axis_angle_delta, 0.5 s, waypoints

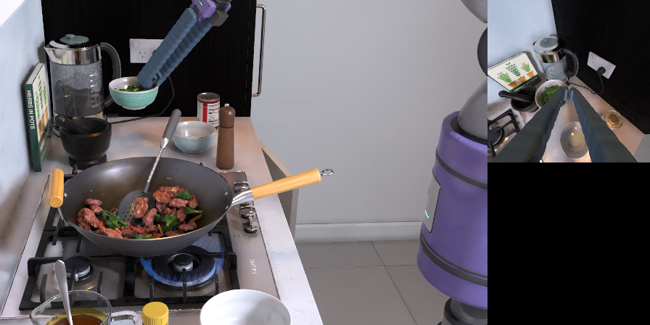R 876 -232 174, 61 -17 -77, -42 -90 -14, 3. Camera 283 1283 702, 19 -88 -43, -97 -23 5

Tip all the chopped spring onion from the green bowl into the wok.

position: -4.4 10.9 6.6; rotation: 0.04 -0.06 1.00 6.7; gripper: 0.0
